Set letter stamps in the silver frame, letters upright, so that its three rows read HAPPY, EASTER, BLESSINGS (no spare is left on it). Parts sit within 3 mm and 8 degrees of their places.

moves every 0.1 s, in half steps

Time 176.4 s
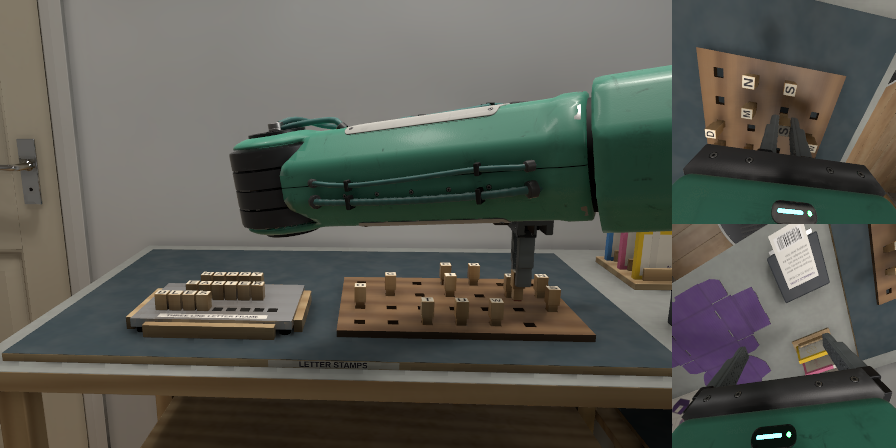C513 R656522444500600499405500531110e730479388 L565563439500600500494500400016e487519388

L428446494
L407472492
L397490491
L395494493
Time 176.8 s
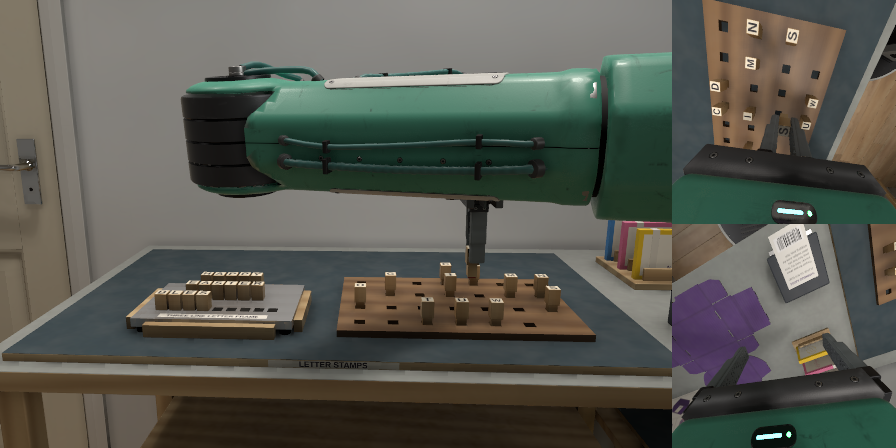C513 R656522444500600499405500531110e730479388 L546556438501600500494500400016e479505373

L395498493e479442424
L398498493
L397498494
L397498491
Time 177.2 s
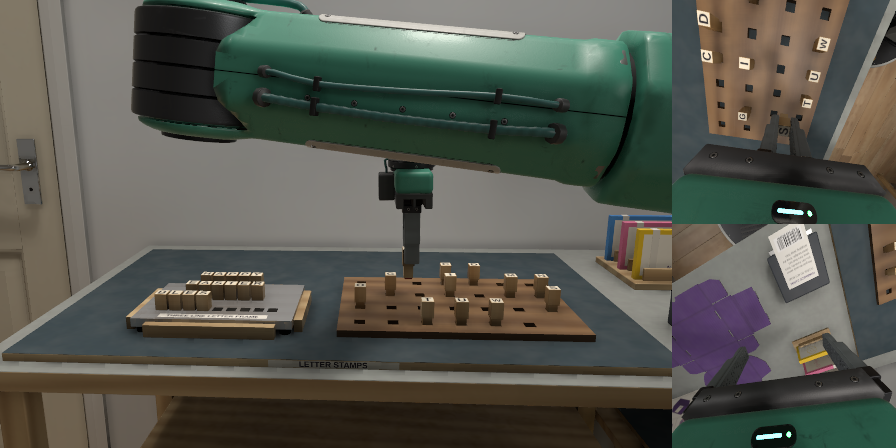C513 R656522444500600499405500531110e730479388 L523556437501600500494500400016e476493357

L397498491
L397498491
L395498493
L395498493e500488472
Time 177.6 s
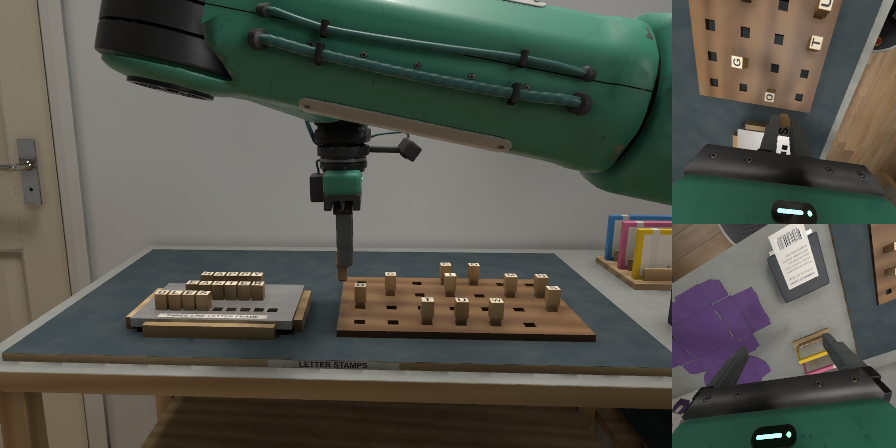C513 R656522444500600499405500531110e730479388 L500556435501600500494500400016e476485346

L395498493e499496479
L395498493
L398498493
L398500493
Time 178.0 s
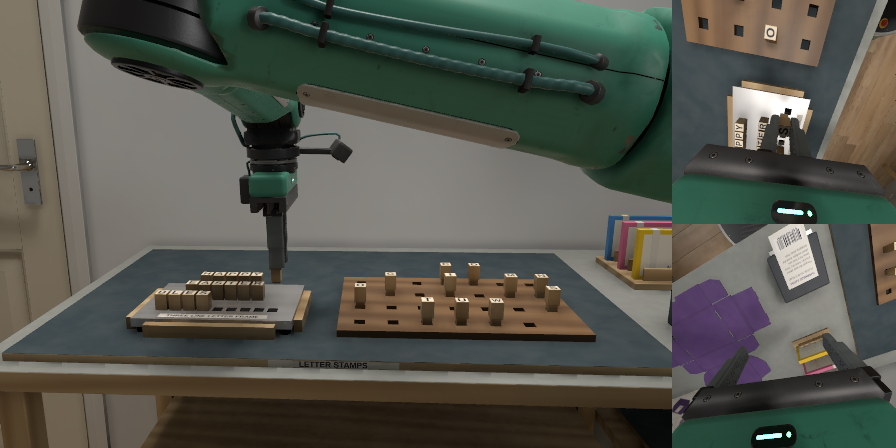C513 R656522444500600499405500531110e730479388 L477556434501600500494500400016e476484342

L404512492
L417524492
L448530494
L477530497
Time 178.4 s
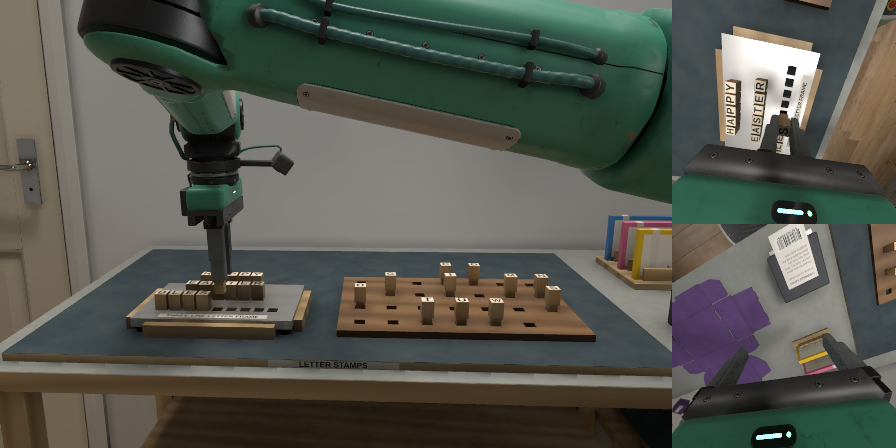C513 R656522444500600499405500531110e730479388 L459561433501600500494500400016e475485343

L497518497
L501504498502500501500
hold
hold
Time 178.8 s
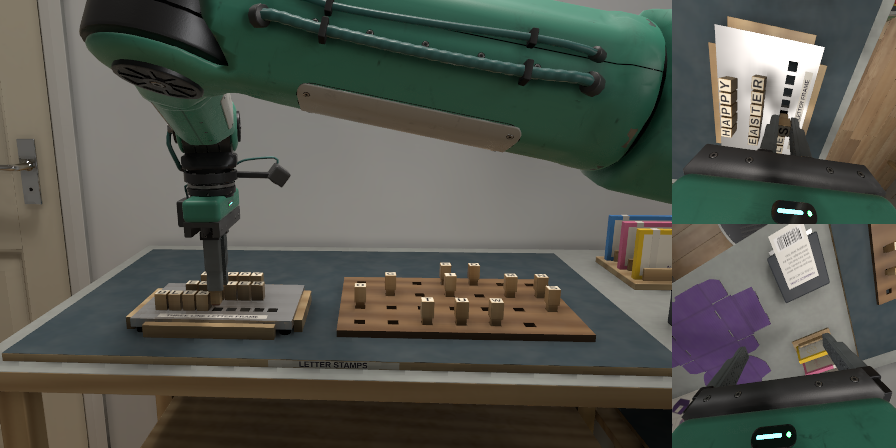C513 R656522444500600499405500531110e730479388 L459563433500600500494500400016e475485344

L503504497
L504514498
L503520500
L501524498
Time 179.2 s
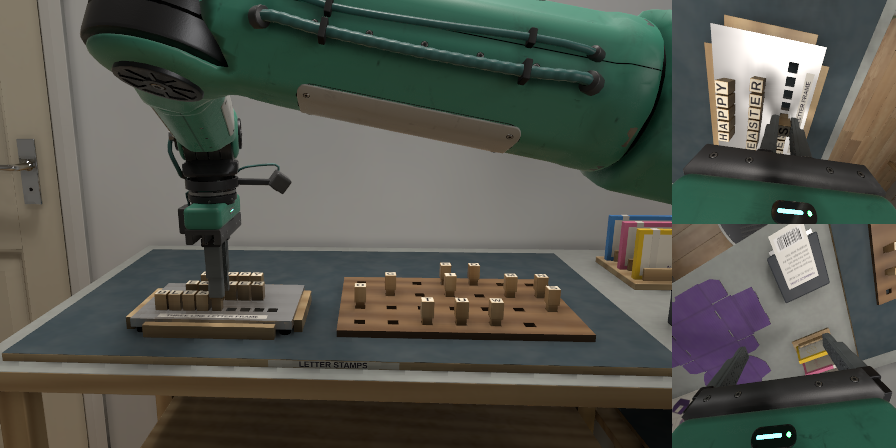C513 R656522444500600499405500531110e730479388 L459567433501600500494500400016e475485345

L501522496
L501516496
L501506498
L501500498
